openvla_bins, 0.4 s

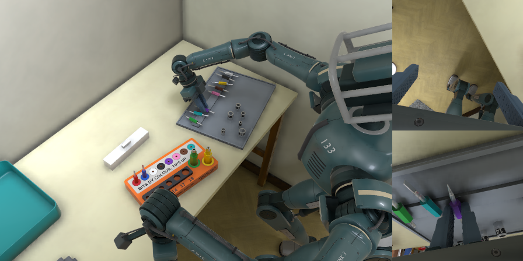R 32 -93 1442, 44 74 51, 45 -67 59, 13. L -68 284 824, 0 66 76, -13 -75 65, 110. Base. Camera 1060, 1 -66 -76

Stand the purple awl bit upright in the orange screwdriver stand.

112 125 104 138 120 142 1 128 128 128 128 128 128 255 128 128 128
